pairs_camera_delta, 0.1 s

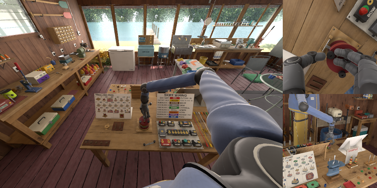R 31 233 1022, 0 77 64, 46 57 -68, 21, tips 0 -23 159, 15 21 161, -15 21 160. Base. Camera 932, 0 -77 -63

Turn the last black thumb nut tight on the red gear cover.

position x=+0 y=+1 z=-1 rotation rx=-0.2 ry=-19.7 rz=-16.1 grip=+1 thumb thumb_x=+0 thumb_y=+1 thumb_z=-1 index index_x=+0 index_y=+0 index_z=+0 middle middle_x=+0 middle_y=+0 middle_z=+0 | base forward=+0 left=+0 turn_left=+0.0
